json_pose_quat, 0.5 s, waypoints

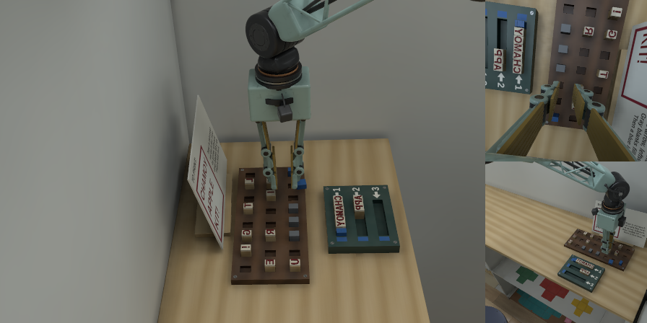R 686 661 957, -2 -2 -100, 0 100 -2, 29. Base. Camera -440 648 1850, 80 7 -60, 4 -100 -6
{"arm": {"position": [0.686, 0.661, 0.957], "rotation": [0.010, -0.001, -1.000, 0.009], "gripper": 0.029}, "base": [0.000, 0.000, 0.000]}

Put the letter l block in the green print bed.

{"arm": {"position": [0.719, 0.738, 0.948], "rotation": [0.004, -0.001, -1.000, 0.000]}}
